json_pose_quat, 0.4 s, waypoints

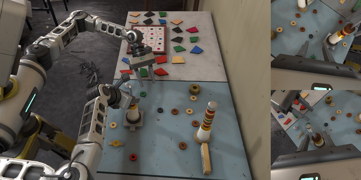R 415 160 154, 39 59 -70, 84 -54 1, 46. L 468 281 116, 32 -63 -71, -89 -46 1, 47. Base. Camera 535 -427 848, -12 66 -74, 99 11 -5
{"right": {"position": [0.415, 0.160, 0.154], "rotation": [0.182, -0.810, -0.441, -0.340], "gripper": 0.046}, "left": {"position": [0.468, 0.281, 0.116], "rotation": [0.200, 0.790, -0.482, 0.322], "gripper": 0.047}, "base": [0.000, 0.000, 0.000]}

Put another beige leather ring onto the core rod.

{"right": {"position": [0.411, 0.155, 0.156]}, "left": {"position": [0.481, 0.282, 0.113], "rotation": [0.194, 0.800, -0.463, 0.330]}}
